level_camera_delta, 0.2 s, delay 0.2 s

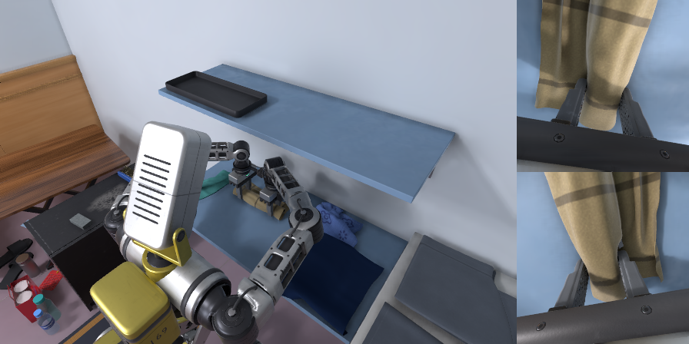R 38 858 834, 0 100 0, 65 0 76, 37. L -80 857 931, 0 100 0, -65 0 -76, 39. Base. Camera 873, -2 63 78, 100 3 0

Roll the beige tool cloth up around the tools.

R500500500500500500499 L500500500500500500497 B500500500
